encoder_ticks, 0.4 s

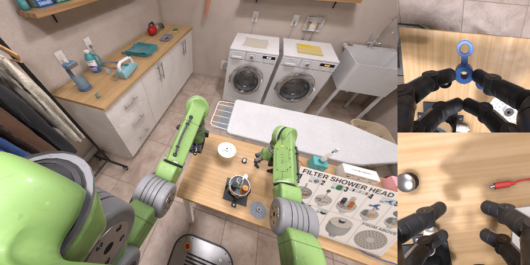R joints -2 7 53 36 141 116 -122, 574 -182 947, 1 0 -100, -9 -100 0, 38, tips 18 -27 147, 18 27 147, -18 27 146, -18 -27 147. L joints -5 -17 82 49 63 -151 -109, 493 160 1070, 0 0 -100, 100 5 0, 17, tips 18 16 146, 18 -17 146, -18 -7 143, -18 6 143. Torso joints 844. Base. Camera 106 24 1685, 60 20 -77, 32 -95 0
2027,2125,2647,2455,3653,3371,665,38,18,-27,147,18,27,147,-18,27,146,-18,-27,147,1988,1856,2982,2604,2764,325,812,17,18,16,146,18,-17,146,-18,-7,143,-18,6,143,844,0,0,2048

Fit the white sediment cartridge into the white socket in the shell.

1937,2056,2654,2511,3659,3370,766,38,18,-27,147,18,27,147,-18,27,146,-18,-27,146,1988,1856,2982,2605,2764,326,812,2,18,6,142,18,-3,141,-18,-3,141,-18,2,141,844,0,0,2048
